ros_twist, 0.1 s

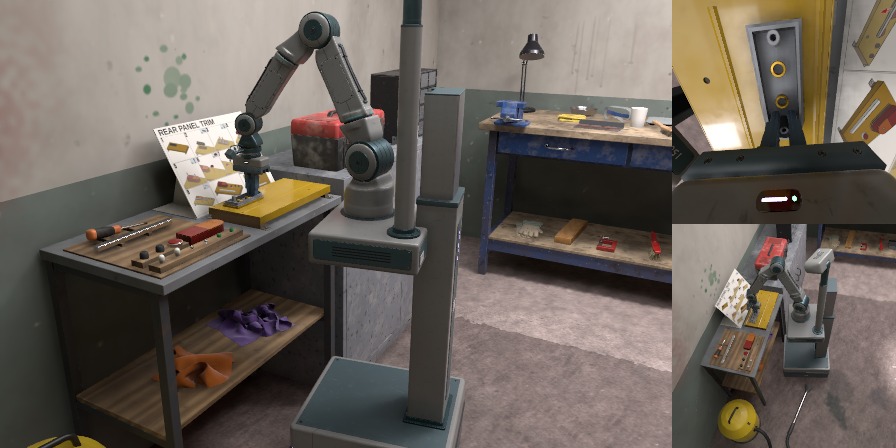R 447 -28 906, 0 0 -100, 98 -21 0, 11. Base. Camera -360 1606 1433, 29 -90 -33, -95 -31 0

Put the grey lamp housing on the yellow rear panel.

twist: {linear: {x: 0.000, y: 0.000, z: 0.000}, angular: {x: -0.03, y: -0.01, z: 0.00}}
gripper: {position: 0.026}
cmd_vel: {linear: {x: 0.000, y: 0.000}, angular: {z: 0.00}}
